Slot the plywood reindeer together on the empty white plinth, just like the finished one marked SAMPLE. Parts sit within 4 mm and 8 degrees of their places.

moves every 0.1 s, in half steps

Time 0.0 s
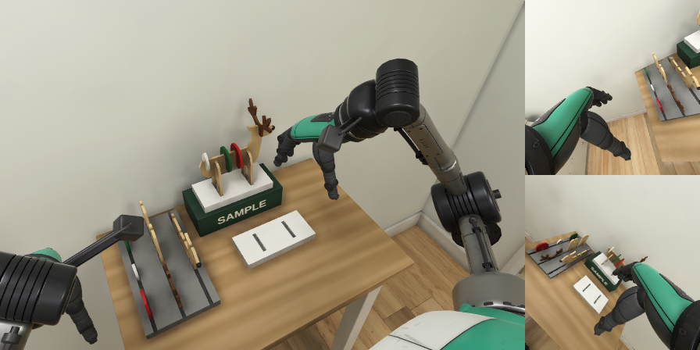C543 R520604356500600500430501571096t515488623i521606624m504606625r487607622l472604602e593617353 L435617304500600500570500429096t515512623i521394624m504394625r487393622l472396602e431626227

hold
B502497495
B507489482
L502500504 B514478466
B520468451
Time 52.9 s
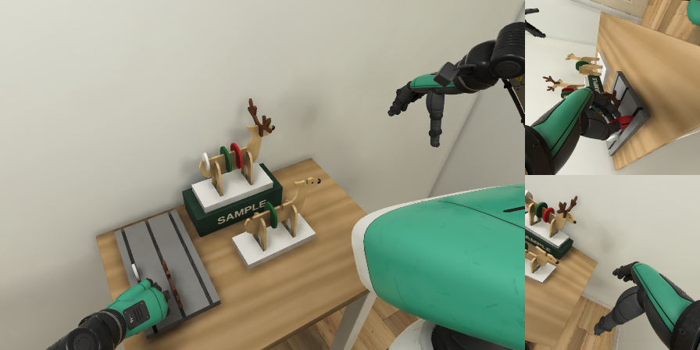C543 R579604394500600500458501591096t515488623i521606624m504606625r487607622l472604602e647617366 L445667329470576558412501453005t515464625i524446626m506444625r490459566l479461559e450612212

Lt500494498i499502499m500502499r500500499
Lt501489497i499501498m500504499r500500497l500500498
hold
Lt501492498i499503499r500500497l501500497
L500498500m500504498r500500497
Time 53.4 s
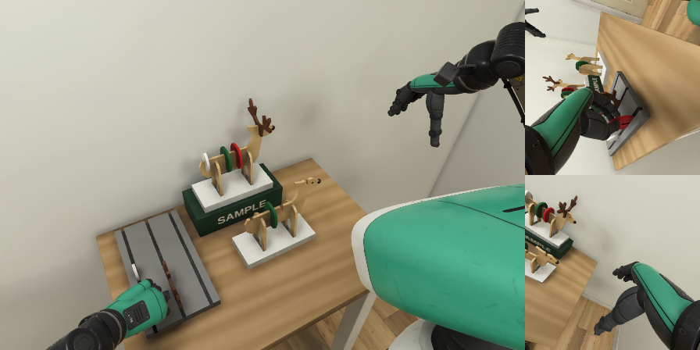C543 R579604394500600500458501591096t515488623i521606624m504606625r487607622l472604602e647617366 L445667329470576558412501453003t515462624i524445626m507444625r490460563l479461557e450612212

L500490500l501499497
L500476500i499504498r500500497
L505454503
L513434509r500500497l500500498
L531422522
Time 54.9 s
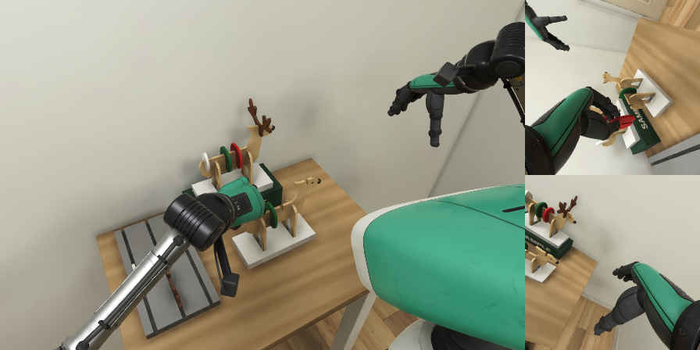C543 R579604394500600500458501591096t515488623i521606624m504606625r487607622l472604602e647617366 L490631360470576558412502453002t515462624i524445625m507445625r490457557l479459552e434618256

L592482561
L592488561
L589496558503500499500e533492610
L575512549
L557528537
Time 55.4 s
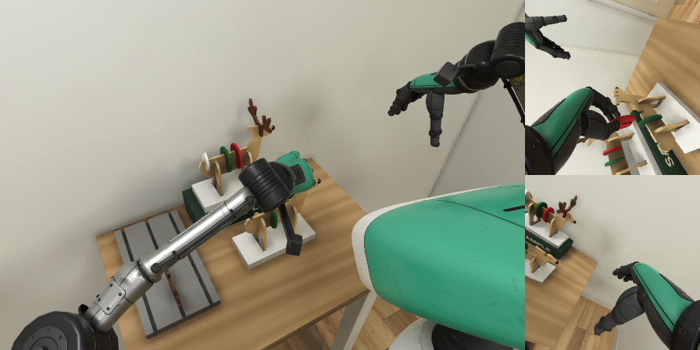C543 R579604394500600500458501591096t515488623i521606624m504606625r487607622l472604602e647617366 L513630376470576558412502452002t515462624i524445625m507445625r490457557l479459552e441618287

L532532520
L513526506
L503514499
hold
hold
hold
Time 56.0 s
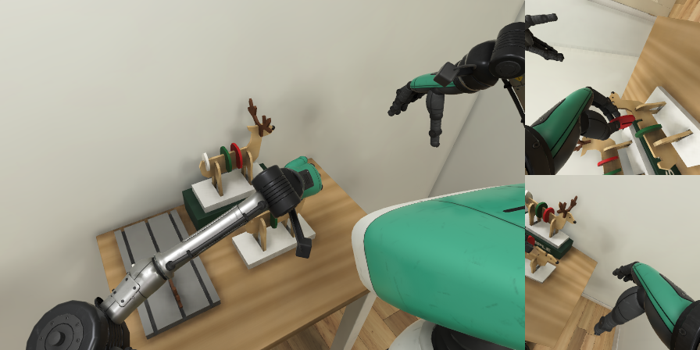C543 R579604394500600500458501591096t515488623i521606624m504606625r487607622l472604602e647617366 L516635378470576558412502452002t515462624i524445625m507445625r490457557l479459552e443620292

hold
L497500501
hold
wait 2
L500502500502498501500
L499508497503498502500
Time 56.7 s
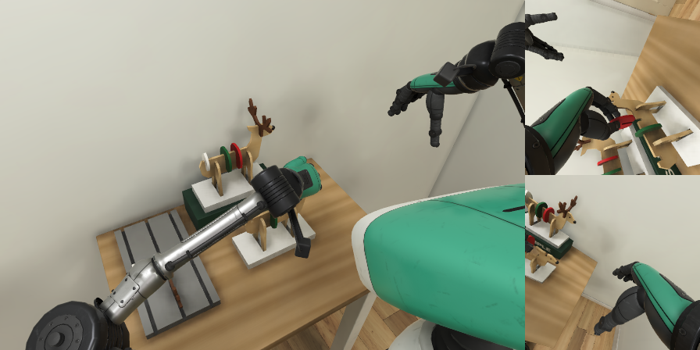C543 R579604394500600500458501591096t515488623i521606624m504606625r487607622l472604602e647617366 L516635378470575559412502452002t515462624i524445625m507445625r490457557l479459552e443620291

L501510496503500502500
L499510497503500502500
L501512498
L500512500
L500512500
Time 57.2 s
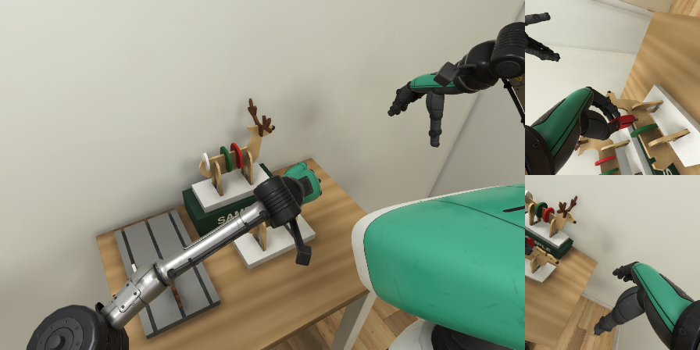C543 R579604394500600500458501591096t515488623i521606624m504606625r487607622l472604602e647617366 L516638378468574560413502452002t515462624i524445625m507445625r490457557l479459552e443622290

L500510500
L501510498
L501510498
L500512500
L500512500
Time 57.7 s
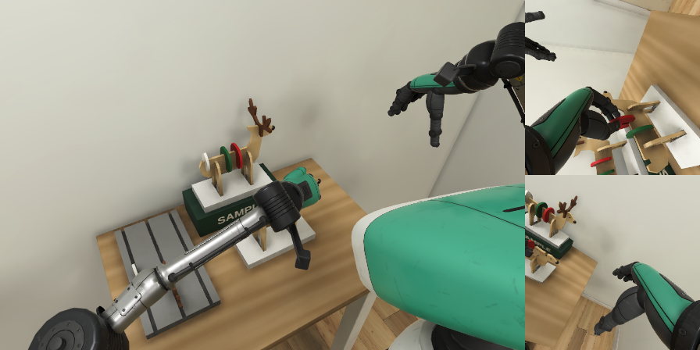C543 R579604394500600500458501591096t515488623i521606624m504606625r487607622l472604602e647617366 L515641378468574560413502451002t515462624i524445625m507445625r490457557l479459552e443624290

L501510498
L501510498
L500510500
L500510500
L500510500
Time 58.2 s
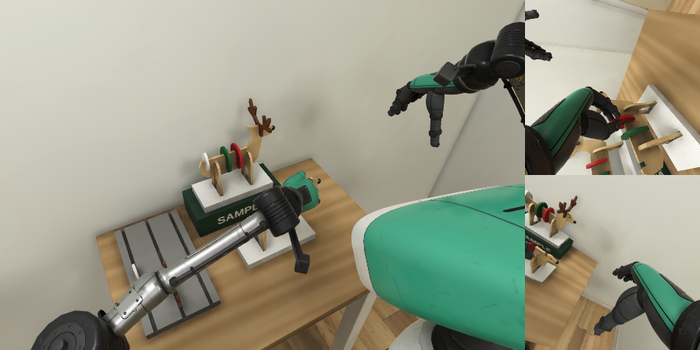C543 R579604394500600500458501591096t515488623i521606624m504606625r487607622l472604602e647617366 L515644378468574560413502451002t515462624i524445625m507445625r490457557l479459552e443625290

L501510498
L501512498
L500512500
L500510500
L500510500
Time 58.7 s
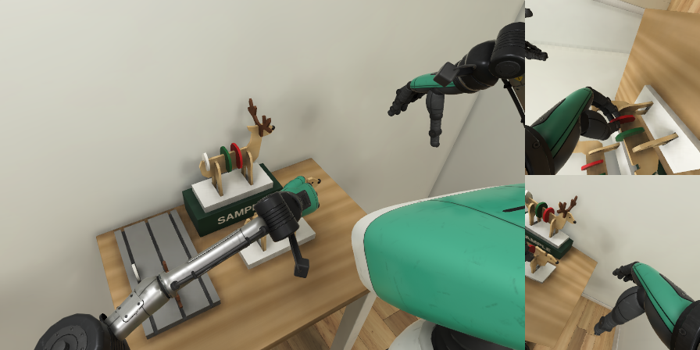C543 R579604394500600500458501591096t515488623i521606624m504606625r487607622l472604602e647617366 L516648378468574560413502451002t515462624i524445625m507445625r490457557l479459552e442627289

L501510498
L499510497
L498506499
hold
hold
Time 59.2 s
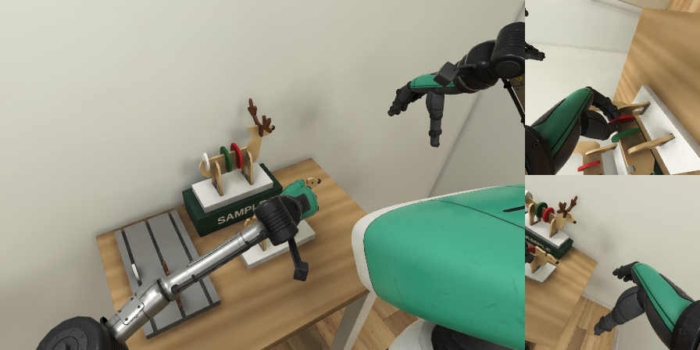C543 R579604394500600500458501591096t515488623i521606624m504606625r487607622l472604602e647617366 L515650378468574560413502452002t515462624i524445625m507445625r490457557l479459552e442628289

Lt501494498i500502499m499504498
Lt501497499i500501500m499502499
Lt500501500i499500500m501500500
Li500499500m501499500
Lt500502500i500498500m501498500
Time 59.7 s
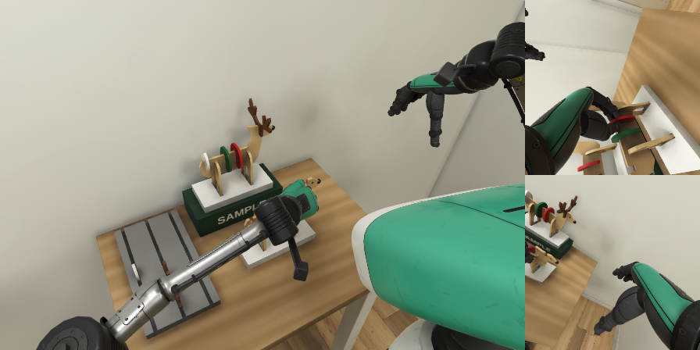C543 R579604394500600500458501591096t515488623i521606624m504606625r487607622l472604602e647617366 L515650378468574560413502451005t515464624i524444625m507444625r490457557l479459552e442628289

Lt500502500i500497500m500497500
Lt500503500i500496500m500496500
Lt500503500i500496500m499496500r500500502l500501502
Ll500501504
Lt500502500r500503504l500501503
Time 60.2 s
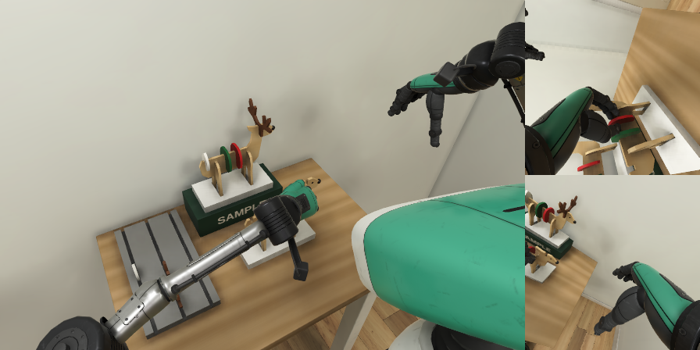C543 R579604394500600500458501591096t515488623i521606624m504606625r487607622l472604602e647617366 L515650378468574560413502451013t515467624i524439626m507439625r490458559l478460555e442628289

Lr500502504
L500494500r500501503l500500502
L500484500r500500502
L500468500r500500502e499478504
L500450500r500500502l500500502
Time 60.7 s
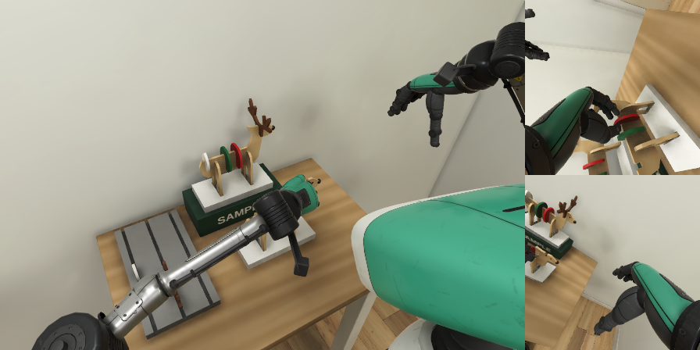C543 R579604394500600500458501591096t515488623i521606624m504606625r487607622l472604602e647617366 L515645378468573560413502451015t515468624i524439626m506439625r490460564l478460557e442626289

L477450494r500500502
L444468483i500499500m500499500r500500502
L418490475497500498500l501500501
L409504474492500494500
L409514477484500491500
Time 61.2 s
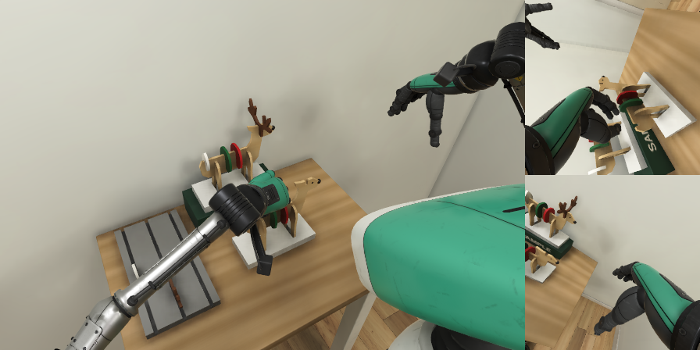C543 R578604394500600500458501591096t515488623i521606624m504606625r487607622l472604602e647617366 L498640372471577557413502452015t515468624i524438626m506438625r490460566l479460559e437622275

L410518479476500489500
L411522478471502485500
L411522478470502484500
L410524479470500484500
L410524479470500484500t500501500e499496484
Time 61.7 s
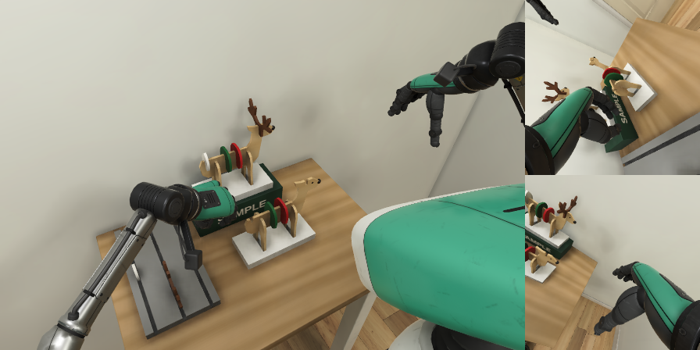C543 R579604394500600500458501591096t515488623i521606624m504606625r487607622l472604602e647617366 L474647365484592536412503452016t515468624i524438626m506438625r490460566l479460559e435623262

L410526479470500484500
L411526478469500486500
L413526479469502486500
L412528480470502484500
L412530480473500486500
